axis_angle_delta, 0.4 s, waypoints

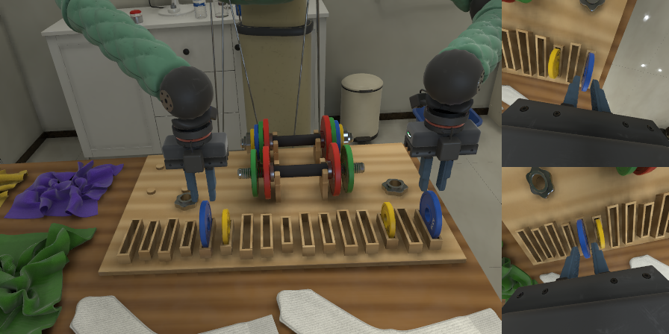R 879 124 130, 0 0 -100, -27 96 0, 23. L 759 538 131, -1 0 -100, -28 96 0, 21. Camera 1484 443 613, -79 -29 -54, -30 95 -7

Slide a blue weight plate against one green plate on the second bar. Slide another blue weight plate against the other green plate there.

right position: 0.5 -0.2 0.0; rotation: -0.04 -0.99 -0.11 0.3
left position: 0.3 0.7 -0.1; rotation: 0.73 -0.68 -0.09 0.3
